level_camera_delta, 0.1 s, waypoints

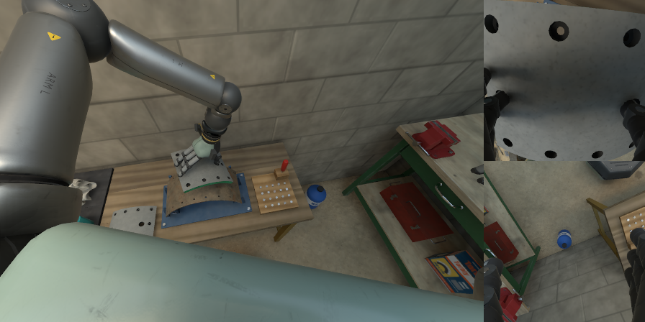R 536 291 141, 0 100 0, -98 0 17, 126, tips 0 -75 145, 23 74 147, 0 74 147, -23 74 147. L -158 560 355, -38 91 -13, 81 40 43, 110, tips 0 66 145, 23 -80 144, 0 -62 147, -23 -80 144. Base. Head 10 56. Camera 1650, 0 83 56, 100 0 0

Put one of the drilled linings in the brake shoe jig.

R500500500500500500500 L524516497497510501484t500459500i500501501m500559492r500501501 B500500500 E499500
